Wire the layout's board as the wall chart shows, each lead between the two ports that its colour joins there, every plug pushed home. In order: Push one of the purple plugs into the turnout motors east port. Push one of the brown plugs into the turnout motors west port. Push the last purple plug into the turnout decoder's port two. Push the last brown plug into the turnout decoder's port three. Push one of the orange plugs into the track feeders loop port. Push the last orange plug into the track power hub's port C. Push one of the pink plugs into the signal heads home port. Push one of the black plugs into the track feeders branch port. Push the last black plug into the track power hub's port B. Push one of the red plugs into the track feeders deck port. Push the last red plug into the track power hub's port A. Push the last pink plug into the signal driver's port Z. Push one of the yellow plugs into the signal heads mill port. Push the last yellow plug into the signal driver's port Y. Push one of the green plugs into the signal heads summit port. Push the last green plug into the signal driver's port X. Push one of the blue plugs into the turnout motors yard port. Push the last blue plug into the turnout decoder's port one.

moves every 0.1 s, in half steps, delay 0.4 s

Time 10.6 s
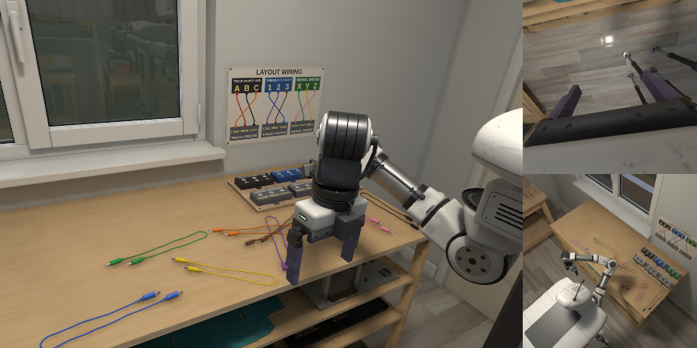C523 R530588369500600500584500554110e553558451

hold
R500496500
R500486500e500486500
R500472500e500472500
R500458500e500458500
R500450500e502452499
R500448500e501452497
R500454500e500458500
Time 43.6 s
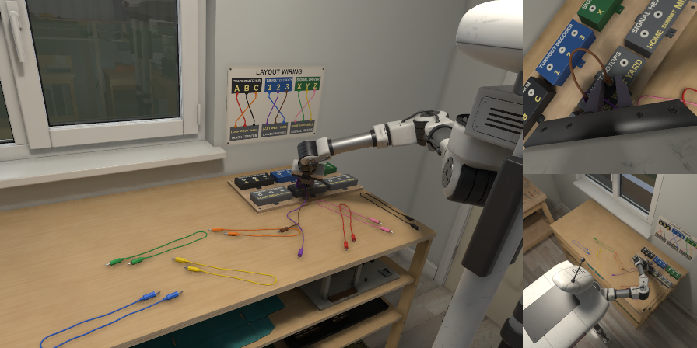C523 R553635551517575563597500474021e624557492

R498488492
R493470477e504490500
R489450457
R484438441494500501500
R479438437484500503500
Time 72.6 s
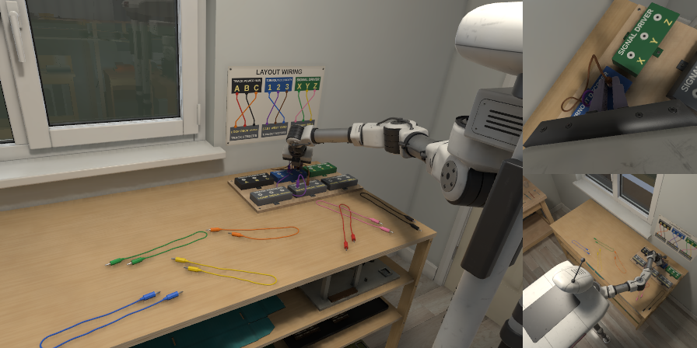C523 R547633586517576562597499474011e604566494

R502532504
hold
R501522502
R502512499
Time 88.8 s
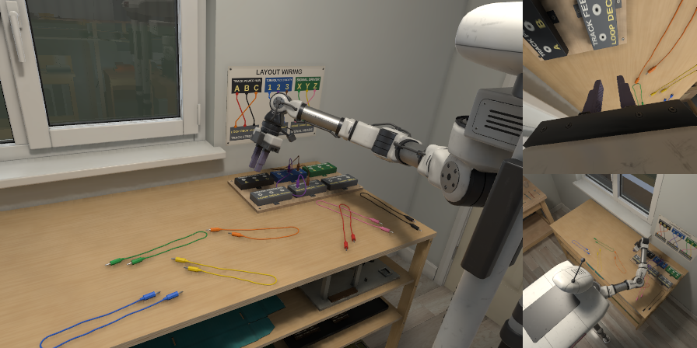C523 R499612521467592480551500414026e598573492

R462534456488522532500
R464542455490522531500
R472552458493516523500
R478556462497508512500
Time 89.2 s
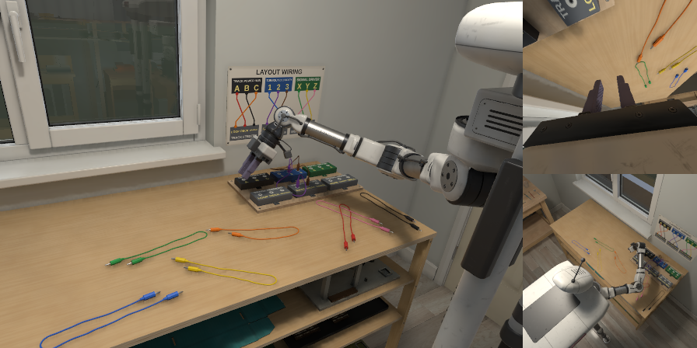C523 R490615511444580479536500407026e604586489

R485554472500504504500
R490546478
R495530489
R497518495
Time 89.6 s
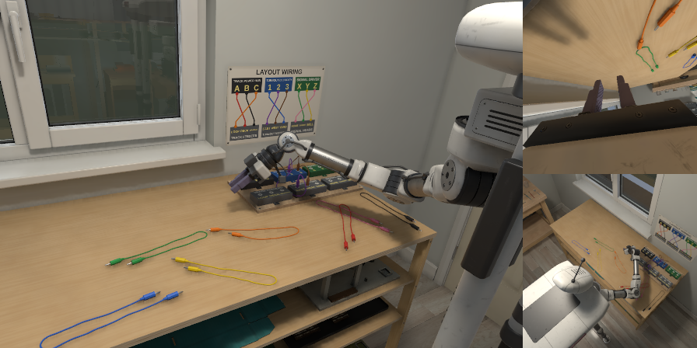C523 R483623502427566483522500403026e609601482

hold
hold
hold
R494502483
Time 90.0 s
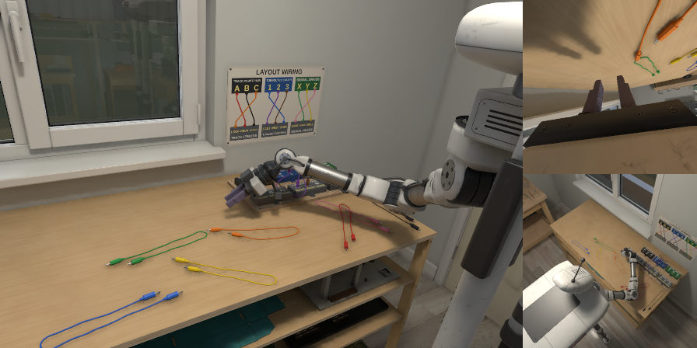C523 R480633498425564484521500402026e609607478

R487506462
R476514440500498500500
R473520433
R474532435500498500500
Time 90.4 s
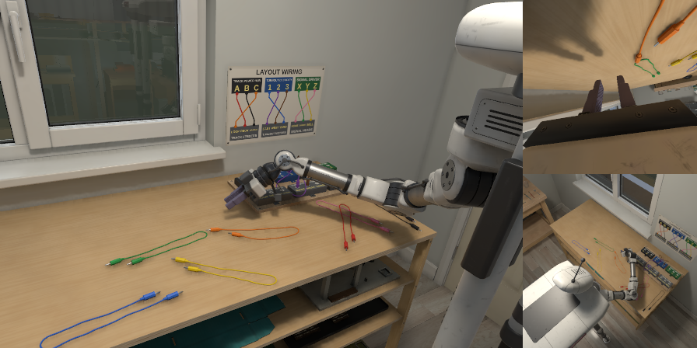C523 R480634497425564485521500402026e609608478

R480538448
R488540466500498500500
R494534483e494520483
R497524495
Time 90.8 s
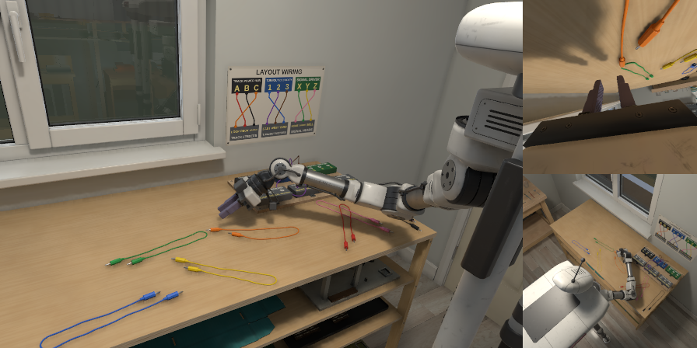C523 R475637485425564484522500402026e607610476

R499516498
hold
hold
hold
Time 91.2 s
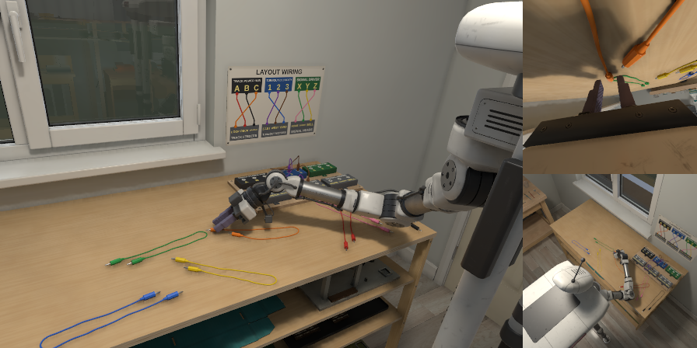C523 R473644479425564483523500403026e606614473

R500502500
R500504500
R500506500
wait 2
R500504500
R500502500499500498474
R500500500
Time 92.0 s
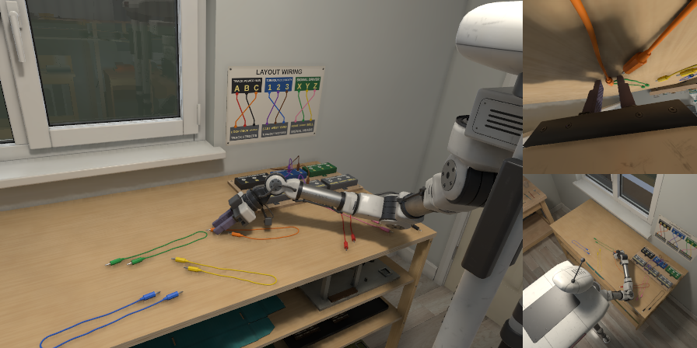C523 R473645479425564483523500403026e605615472

hold
hold
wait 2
R500498500
R501488502
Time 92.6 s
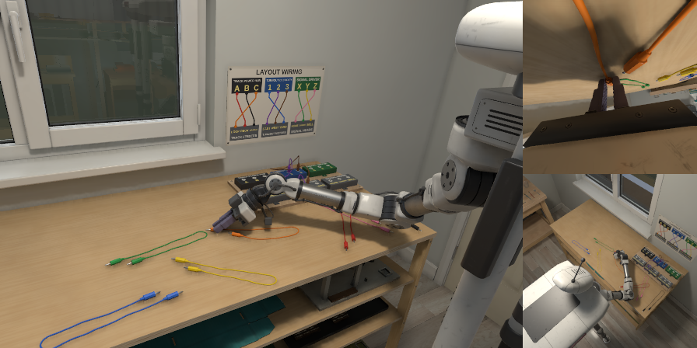C523 R473645479425564483522500403011e605615472

R502474504501498497500
R506456508503494488500
R510444513507488477500
R514442520510484469500
R518446525511480466500
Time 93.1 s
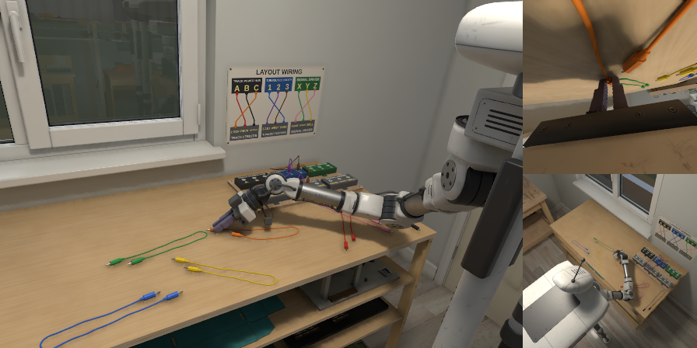C523 R473645479426565483523500403011e605615472

R521450530511480466500
R525452535513480465500
R529456537515482466500
R530458541517482466500
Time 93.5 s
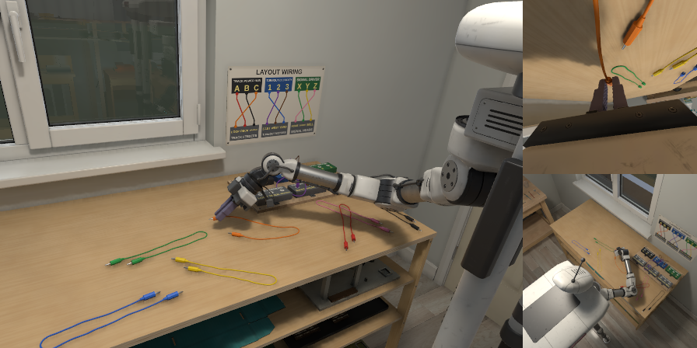C523 R475635482437575481529500404011e601603481

R531462543518480467500
R533464546518480467500
R536468549519482469500
R536472549520482468500
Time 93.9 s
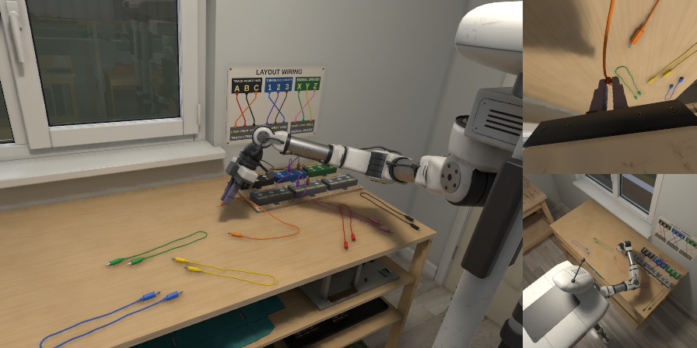C523 R480625489459589481542500409011e593585488

R536478549521480470500
R536482549523480469500
R537488551524482471500
R536492549525482473500
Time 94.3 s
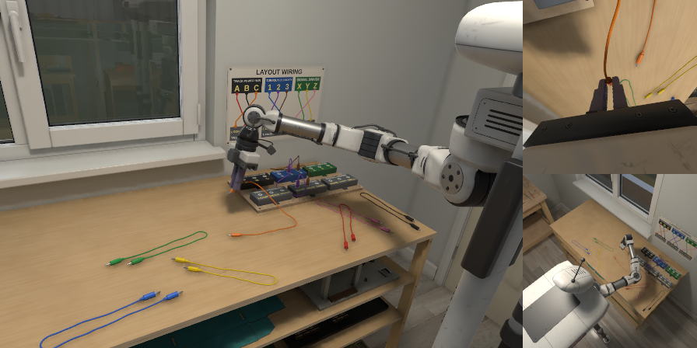C523 R487617498482598489554500416011e586571490

R535498547525482473500
R532502545526480475500e486482498
R530508541527480474500e490490498
R529514539528482476500e490490498
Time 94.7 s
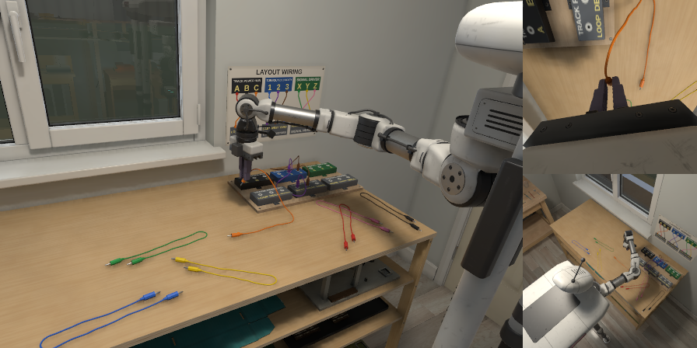C523 R494613508504600504565500424011e581561490

R525520535529482477500
R522528532529482477500
R518534525528480480500
R514538520527482483500
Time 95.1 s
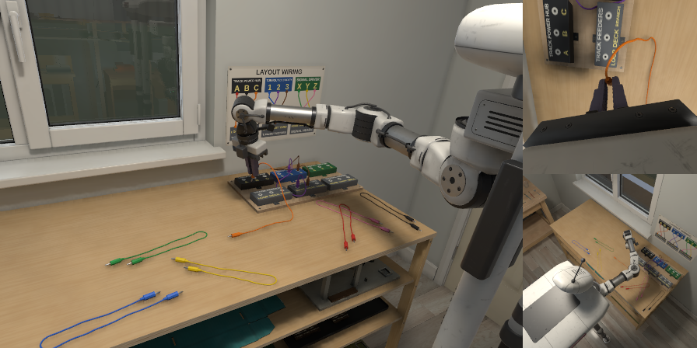C523 R501613517520595523575500434011e579557490

R510540513521488488500
R506538508514492491500
R504530503
R501518502
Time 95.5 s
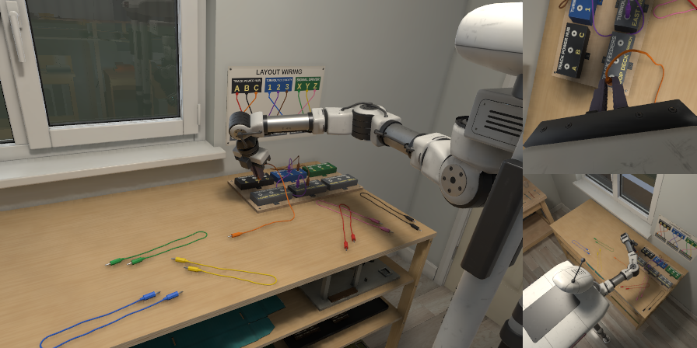C523 R506619524530584545583500444011e577555489

R500508500
hold
hold
hold
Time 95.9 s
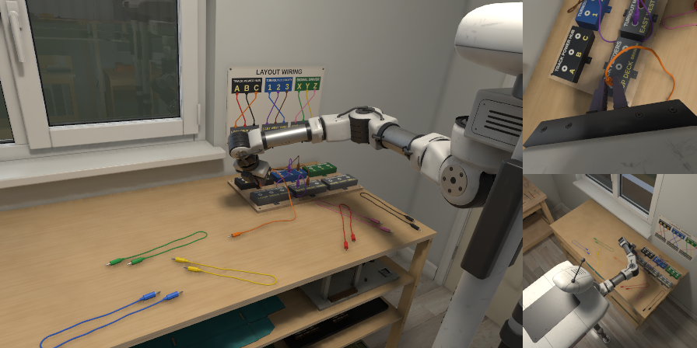C523 R508626526532576556587500450011e576558489

hold
hold
R500502500
R498510501502500499500
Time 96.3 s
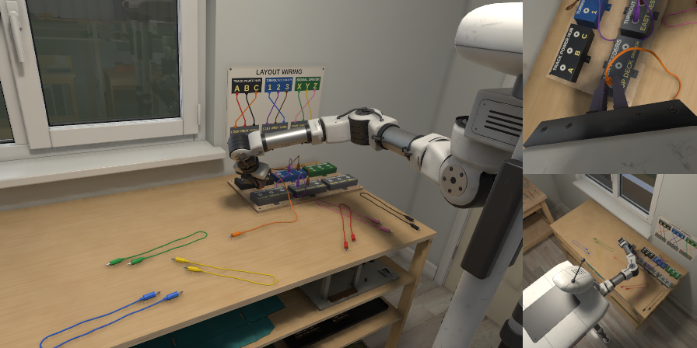C523 R508627526532577556587500450011e576558489

R496518502504500498500
R498518501
R500514500
R500510500
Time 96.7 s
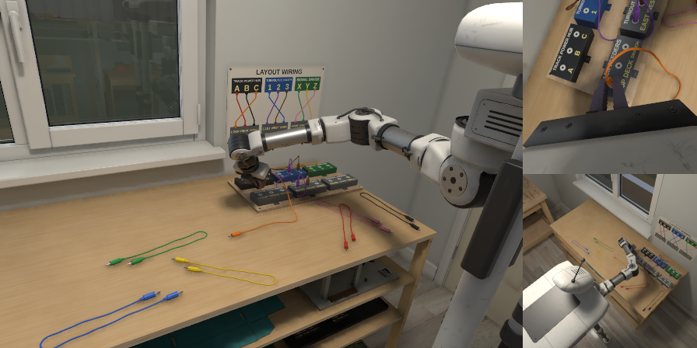C523 R508627526532577556587500450011e576558489

R500508500
hold
hold
hold
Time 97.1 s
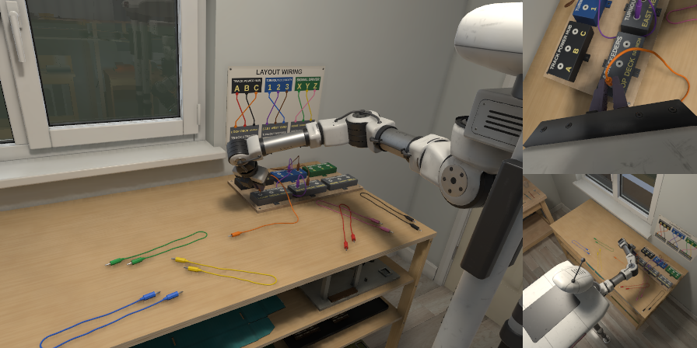C523 R507630526533576557587500450011e574560488

R500508500
R501512502
R501518502
R502522504
R501522502
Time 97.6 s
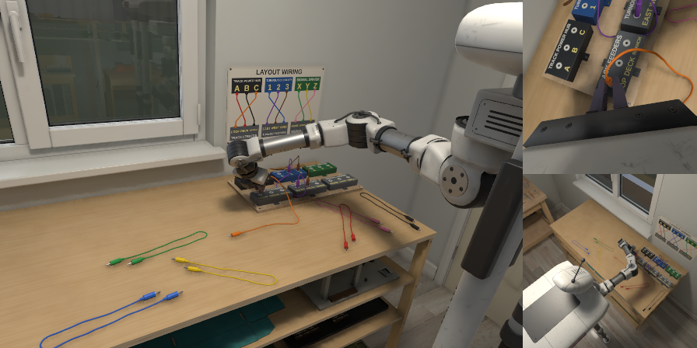C523 R507631526533575557587500450011e574561488

R501526502
R501526502
R501518502
R500508500
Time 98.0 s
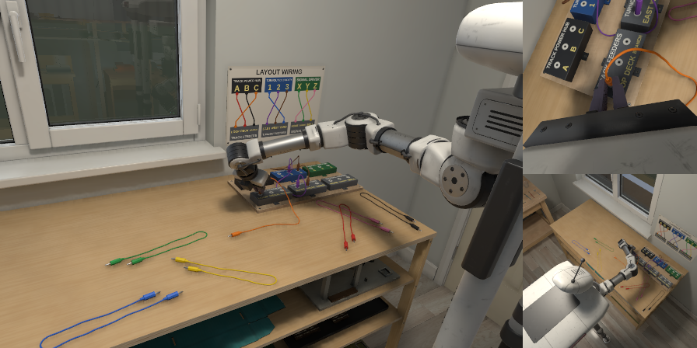C523 R507633527533575557587500450011e574561488

R500500500
R500496500
R500494500
hold
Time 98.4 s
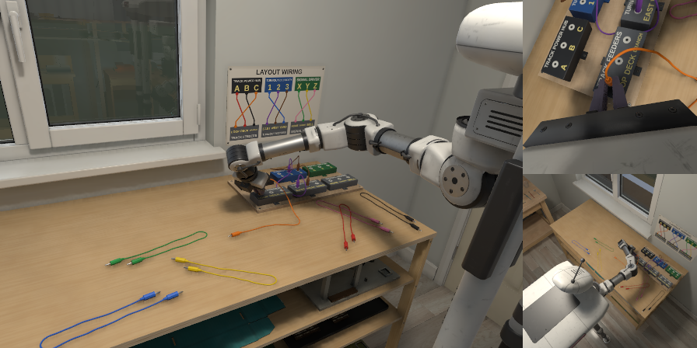C523 R507634527533575558587500450011e573562488

hold
R498502501
R500510500
R501516502
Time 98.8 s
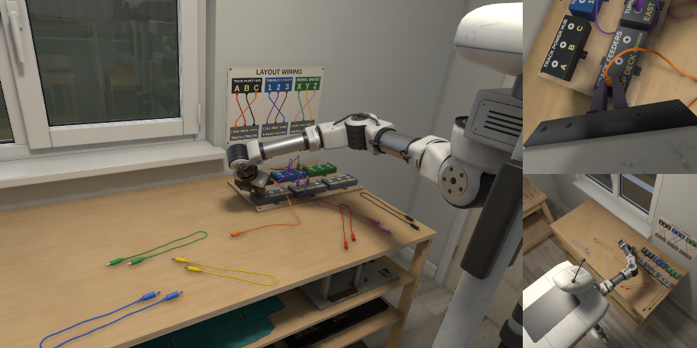C523 R507634527533576557587500450011e574562488

R501520502
R500512500
R500504500
R499500498
hold
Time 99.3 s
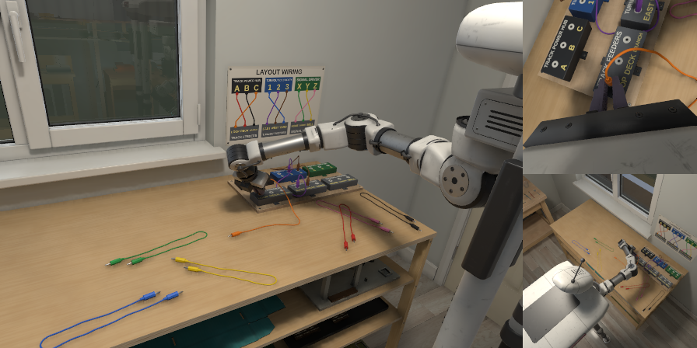C523 R507634527533575557587500450011e574562488

hold
R498500501500500500510
hold
hold
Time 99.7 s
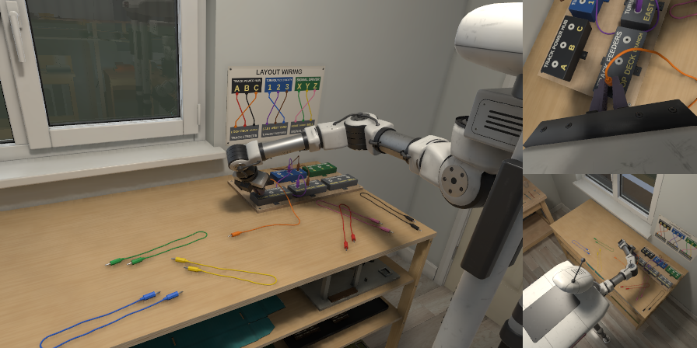C523 R507634527533575557587500450011e574562488

hold
hold
hold
R502500499
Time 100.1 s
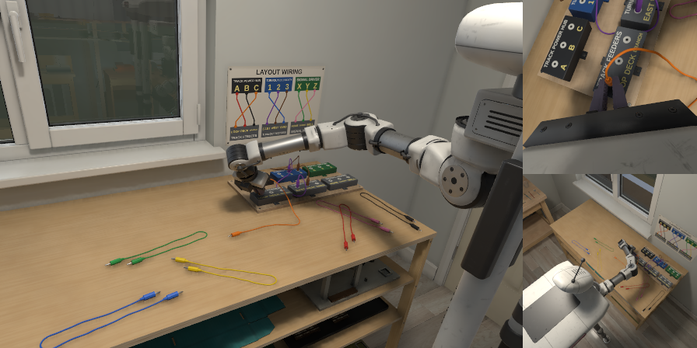C523 R507634527533575557587500450011e574562488

hold
R498494496e500502500
R492484488e497500499
R485466472
R474442455
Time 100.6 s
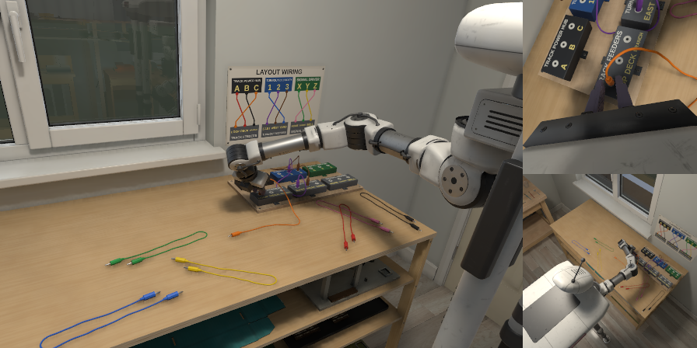C523 R507634526533575557587500450021e574562488

R470434450493502503500
R474446459481506511500
R482464471471510518500
R485474478467512520500
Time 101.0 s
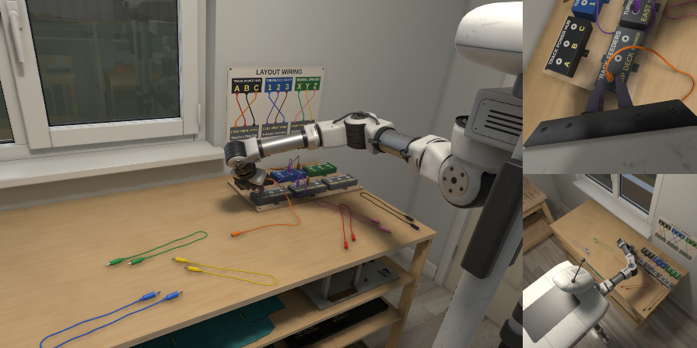C523 R505629523533575557587500450021e573561488

R485478478466512522500
R485482478466512522500
R484482481469512523500
R484484479469510523500
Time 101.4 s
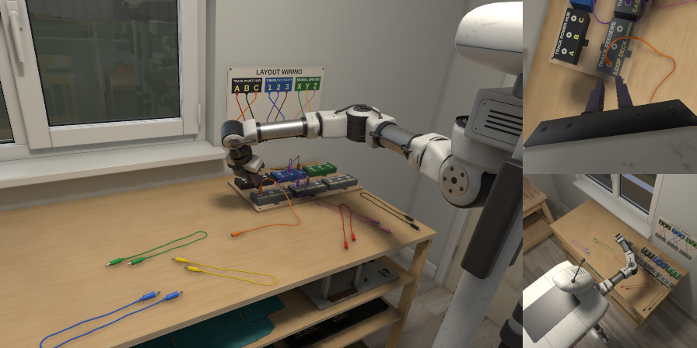C523 R500619515528585544584500446021e573556487

R483486477467510524500
R480490476468510526500
R479498479470512525505
R480506481471512527500e526544503
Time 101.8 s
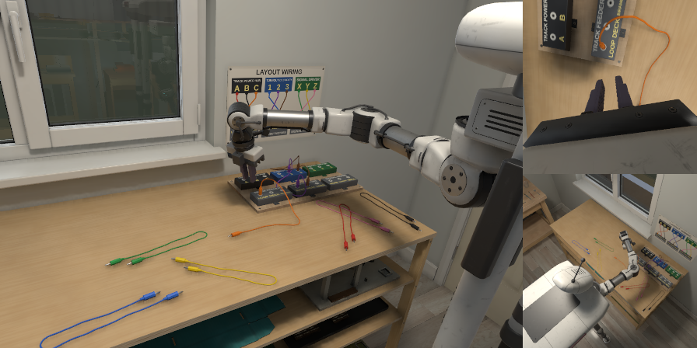C523 R497615510516596521579500439021e577558489

R483514482471512527500
R487520482472510529500
R490522483472510529500
R492522484472512529500
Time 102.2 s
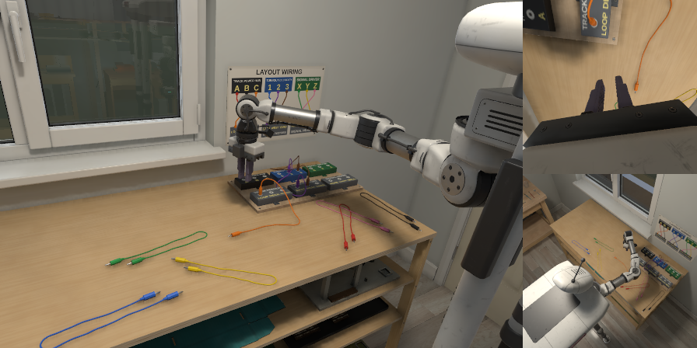C523 R493614506499600499574500433021e582562490

R493522486473512528500
R496524486474512530500
R496526486475510532500
R497526488475510532500
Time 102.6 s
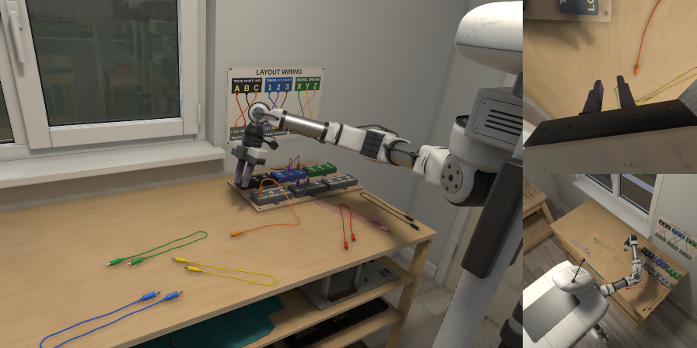C523 R490618502479596480569500428026e588573491

R499526487475510532500
R499526487475512532500
R499530485480510527500
R499536485487506519500
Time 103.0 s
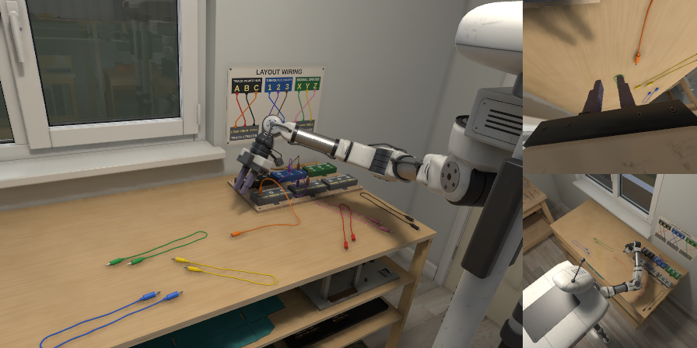C523 R489623499457584466563501422026e597586489

R499534485492504511500
R499526489
R501516493
hold
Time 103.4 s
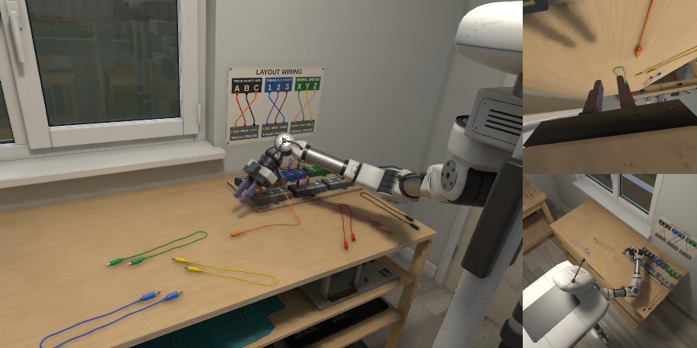C523 R489629496439567458557500418026e605600483

hold
hold
R500502482
R499506461
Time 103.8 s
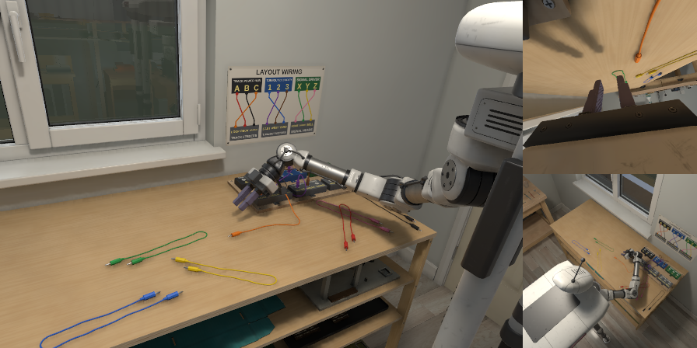C523 R489634494437564457556500417026e606606479

R502514437
R504522428500498500500
R503532430e514540469
R501540445e510538469
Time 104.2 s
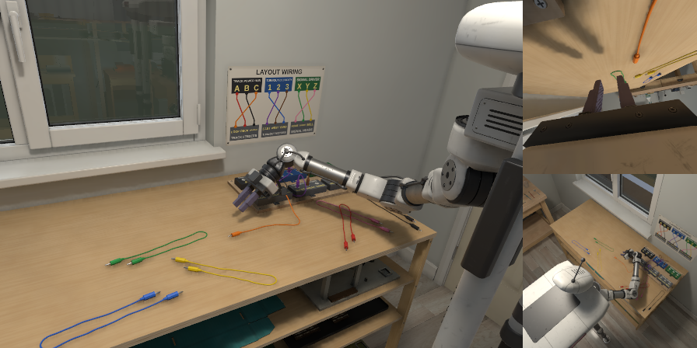C523 R489634492437564457556500417026e607606479

R501540464
R500534482
R499524494
R499516498
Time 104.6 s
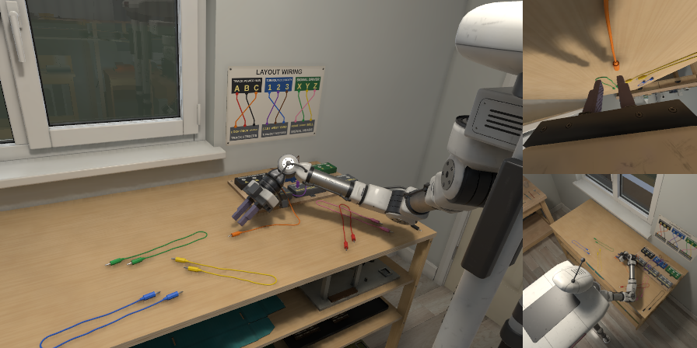C523 R490639478437564457557500418026e611612474

R500508500
hold
R500504500500500500500
hold
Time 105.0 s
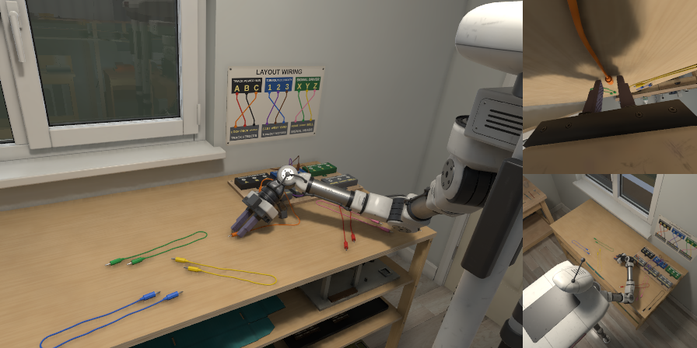C523 R490645475437564456557500418026e611617471

hold
R499502498
R499500498502500499474
R496500497
R497500499500500500500
hold
R500500500
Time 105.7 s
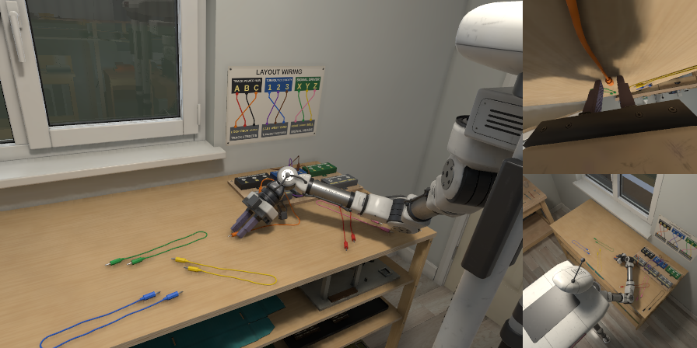C523 R490645475437564456557500418026e611617470

hold
R500498500
R501492502
R502480504501500497500
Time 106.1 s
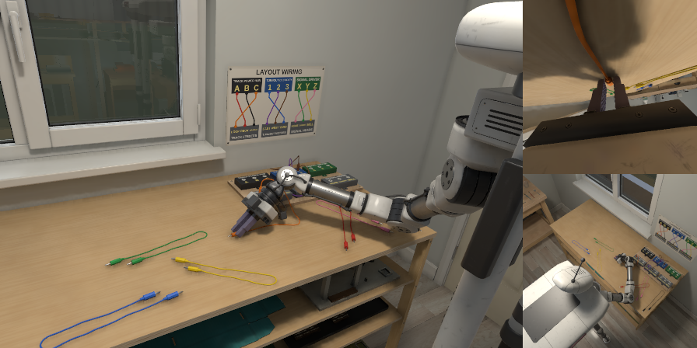C523 R489645474437564456557500418012e611617470

R503462512505496491500
R506448522510494484500
R508442536518492476500
R510446546522490472500
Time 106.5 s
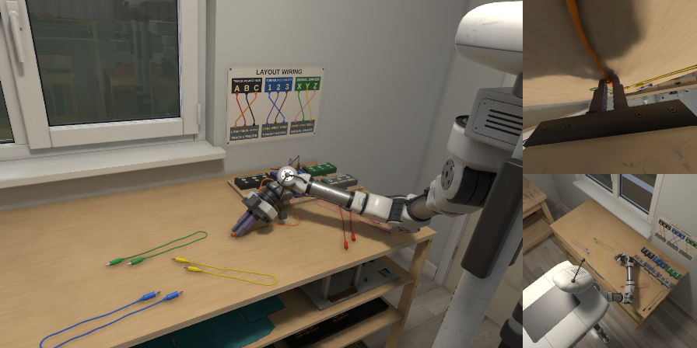C523 R489645474437564457557500418011e611617471

R514448558524488471500
R515450566524488471500
R518452576524490471500
R521454583526490470500
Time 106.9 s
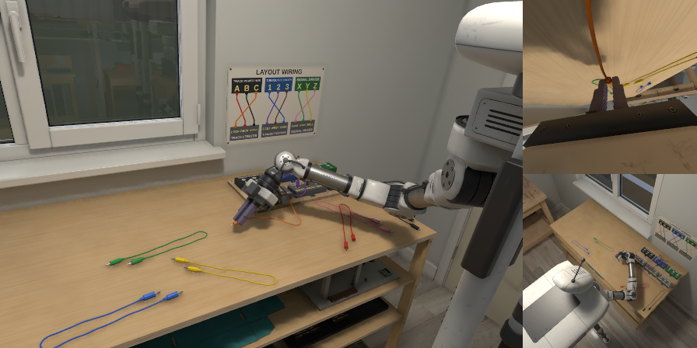C523 R490636479445573459560500420011e609607479

R523460591526490470500
R523464595527490472500
R524468597527490474500
R525472601529488473500
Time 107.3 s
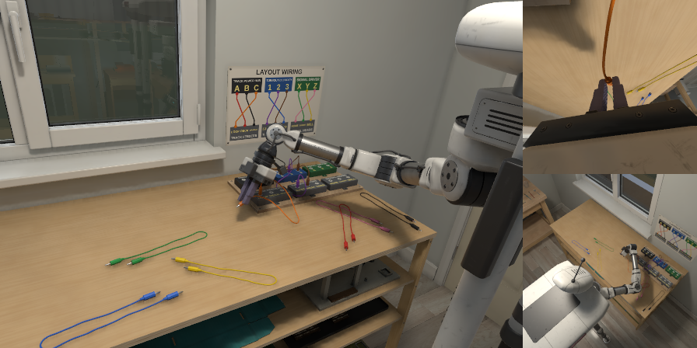C523 R493625492465588469566500425011e601588488

R526478603529488473500
R525482601529490473500
R525488601530490475500
R524494599530490475500
